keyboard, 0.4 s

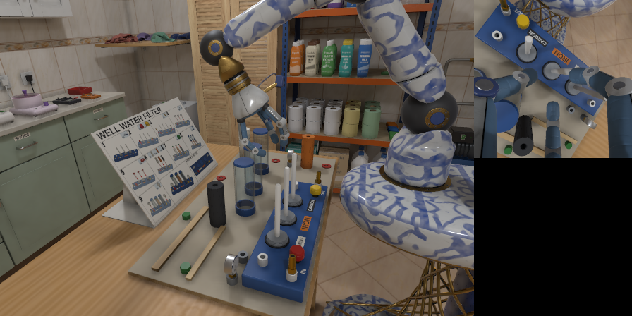R 76 265 670, 49 87 -10, -22 1 -98, 46, tips 0 -29 147, 26 15 146, -29 17 147. Base. Camera 1308, -2 41 91, 100 4 0

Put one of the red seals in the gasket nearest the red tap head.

> a53 f12 w92 i6 q5 j8 x4 thumb 0 0 -1 middle 2 -1 0
